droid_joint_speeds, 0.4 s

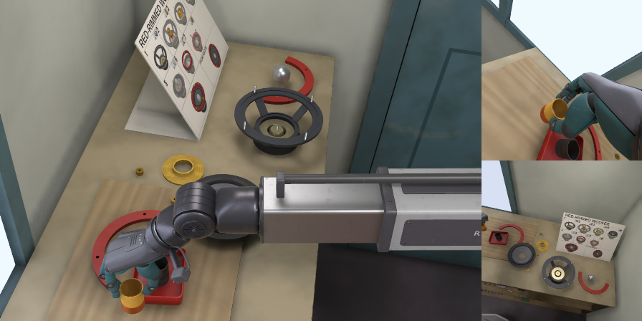R joints -21 85 160 0 -48 0, 742 282 123, 0 -1 -100, 94 35 0, 36, tips 15 19 122, 24 70 123, 6 69 123, -8 28 67, -17 30 58. Torso joints 703. Base. Camera 383 818 1059, 23 -68 -70, -92 -37 7

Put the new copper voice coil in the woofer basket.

[0.22, 0.17, -0.021, 0.00, -0.16, -0.02, 0.78, 0.000, 0.011, -0.001, 0.000, -0.004, 0.000, 0.001, -0.003, -0.001, 0.001, 0.003, -0.005, 0.002, 0.002, -0.002, 0.000, 0.000, 0.000, 0.000]
